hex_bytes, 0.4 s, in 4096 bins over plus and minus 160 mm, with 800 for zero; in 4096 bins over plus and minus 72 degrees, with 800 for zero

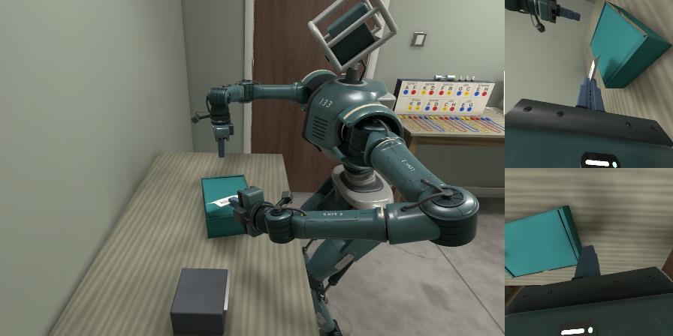R -101 487 968, 1 100 0, -20 0 98, 0. L -38 473 652, -53 30 80, 16 95 -25, 0. Base. Camera 635, 1 49 87, 100 -2 0

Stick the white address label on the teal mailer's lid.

7F9772802800800800FF59B16D4C167F99A787FFFF800800800
